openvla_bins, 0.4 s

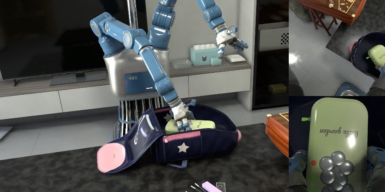R 210 135 1560, 54 82 18, -34 40 -85, 100, tips 0 -62 117, 15 61 118, -15 61 118. L 426 -205 1605, 44 89 -10, -76 32 -57, 115, tips 0 91 100, 15 -91 103, -15 -91 103. Camera 861, -9 -91 -39

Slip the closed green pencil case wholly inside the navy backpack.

130 151 138 128 128 128 190 128 128 128 128 128 128 128 128 128 128 128 128 128 128 128 255 128 128 128 128 128 128 128 128 128
